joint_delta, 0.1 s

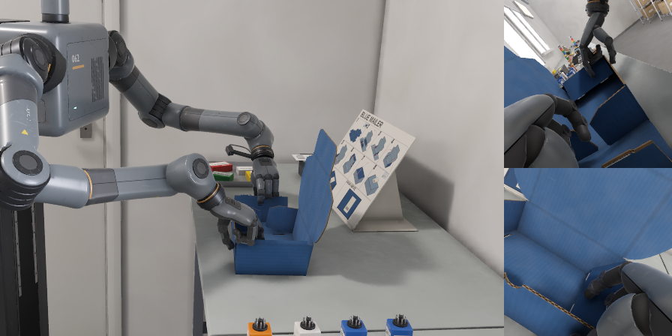R joints 24 53 -55 115 22 -50 59, 530 -103 59, 1 18 -98, 97 25 5, 25, tips 23 29 122, 28 97 124, 6 44 73, -13 40 66. L joints 12 47 -20 102 89 -57 -53, 533 189 58, 10 -26 -96, -36 89 -28, 32, tips 17 -9 114, 26 -72 109, 6 -44 75, -13 -40 67. Torso joints 748. Base. Camera 764 -1369 600, -16 95 -27, 98 18 5

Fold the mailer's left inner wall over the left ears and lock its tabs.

R503492491483517508491501t500500500i500500500m500500501r500500501 L507494509473542472440497t500499500i500505500m500500500r500500500 B500500500
